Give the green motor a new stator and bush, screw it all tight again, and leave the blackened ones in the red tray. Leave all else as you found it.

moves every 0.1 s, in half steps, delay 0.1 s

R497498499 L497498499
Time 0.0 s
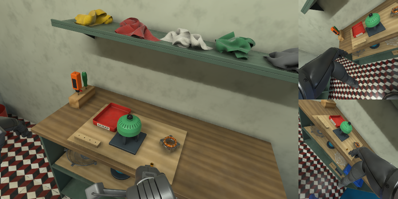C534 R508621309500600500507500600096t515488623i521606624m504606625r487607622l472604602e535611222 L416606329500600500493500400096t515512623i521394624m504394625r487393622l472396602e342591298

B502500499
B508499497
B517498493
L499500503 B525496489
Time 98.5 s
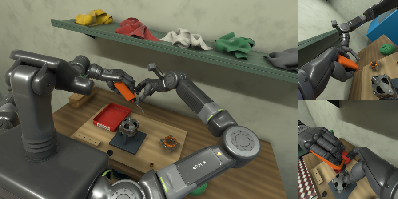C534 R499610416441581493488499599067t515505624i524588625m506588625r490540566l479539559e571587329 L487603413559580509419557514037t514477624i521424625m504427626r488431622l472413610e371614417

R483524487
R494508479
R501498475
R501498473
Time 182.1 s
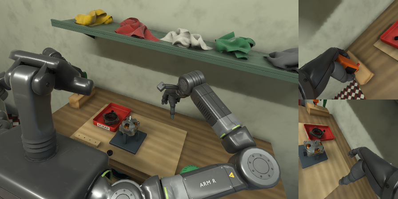C534 R535614403500600500477500597091t515494624i523600626m506600625r490541566l478539560e577591315 L404638481501600500445500417051t515486625i521416625m504422625r488421622l473418611e344612403

Lt500496500m500505500r500505500
Lt500496500m500505500r500505500
Lt500496500m500499500r500505500
Lt500493499i500504500m500502499r500499500
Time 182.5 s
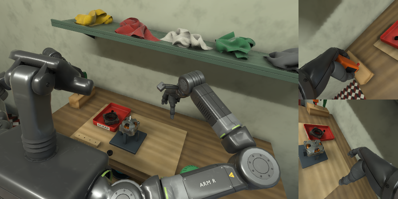C534 R535614403500600500477500597091t515494624i523600626m506600625r490541566l478539560e577591315 L404638481500600500445500417045t515481625i521416625m504427626r488428622l472410609e344612403

Lt502478495i500512499m500507498l500501500
Lt503465487i500520497m500512496
Lt504462485i500517497m500514496l500502501
Lt504461484i499519497m500517495r500501500l500503501
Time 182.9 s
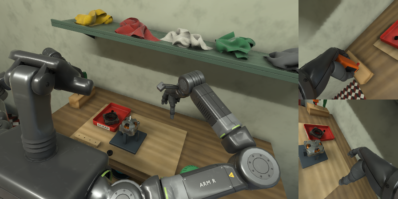C534 R535614403500600500477500597091t515494624i523600626m506600625r490541566l478539560e577591315 L404638481500600500445500417038t515477624i521422625m504427625r488427622l473411609e344612403

Lt503464486i499517497r500503500l500502501
Lt502472491i500512498m501515496l500499500
Lm501514496
Lt502472491
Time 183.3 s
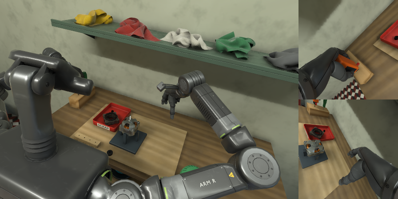C534 R535614403500600500477500597091t515494624i523600626m506600625r490541566l478539560e577591315 L404638481500600500445500417037t515477624i520422625m504427625r488429622l472413610e344612403

L502496498
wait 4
L500494498
hold
hold
L502494498t502468489i499514498m501515496
Lt503464486i499516497m501516495
Lt503461483i500518496m500518494
Lt501479494i500509499m500509498
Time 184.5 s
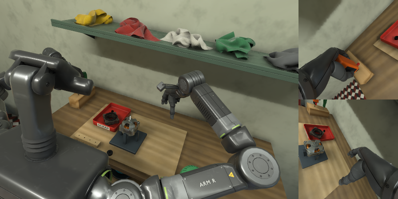C534 R535614404500600500477500597091t515494624i523600626m506600625r490541566l478539560e577591315 L404638481500600500445500417037t515477624i521422625m504427626r488429622l472412610e344612403

Lt500501500i500499500m500501500
Lm500499500r500499500l500499500
Lt500501500i500498500m500498500r500498500l500498499
Lt500501500i500498500m500498500r500497500l500497499
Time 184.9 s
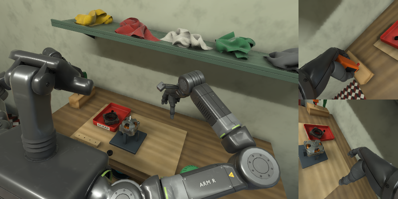C534 R535614403500600500477500597091t515494624i523600626m506600625r490541566l478539560e577591315 L404638481500600500445500417041t515480624i521421625m504426626r488429622l472412609e344612403

Lt500502500i500497500m500497500r500496500l500496499
Lt500511499i500492500m500493499r500490500l500492497
Lt500512500i500490500m500491499r500488500l500491496
Lt500509500i500494500
